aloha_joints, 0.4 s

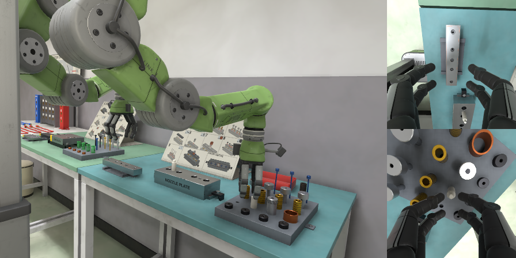R joints 7 -27 69 56 138 122 -82, 452 -245 47, 0 0 -100, -85 -53 0, 24, tips 18 -20 147, 18 20 147, -18 20 146, -18 -20 147. L joints 22 -26 76 62 123 144 -79, 431 336 129, 0 0 -100, 100 0 0, 60, tips 18 38 147, 18 -38 147, -18 -38 147, -18 38 147. Torso joints 826. Base. Camera -197 -546 299, 78 62 -12, 63 -78 6
[0.378, -0.456, 1.324, 1.074, 2.146, 2.520, -1.375, 0.47, 0.018, 0.038, 0.147, 0.018, -0.038, 0.147, -0.018, -0.038, 0.147, -0.018, 0.038, 0.147, 0.127, -0.464, 1.211, 0.981, 2.400, 2.137, -1.425, 0.19, 0.018, -0.020, 0.147, 0.018, 0.020, 0.147, -0.018, 0.020, 0.146, -0.018, -0.020, 0.147, 0.826, 0.000, 0.000, 0.000]

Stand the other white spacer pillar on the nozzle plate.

[0.378, -0.456, 1.324, 1.074, 2.146, 2.520, -1.375, 0.48, 0.018, 0.038, 0.147, 0.018, -0.038, 0.147, -0.018, -0.038, 0.147, -0.018, 0.038, 0.147, 0.128, -0.446, 1.158, 0.980, 2.434, 2.078, -1.391, 0.08, 0.018, -0.013, 0.147, 0.018, 0.012, 0.147, -0.018, 0.014, 0.147, -0.018, -0.014, 0.147, 0.826, 0.000, 0.000, 0.000]
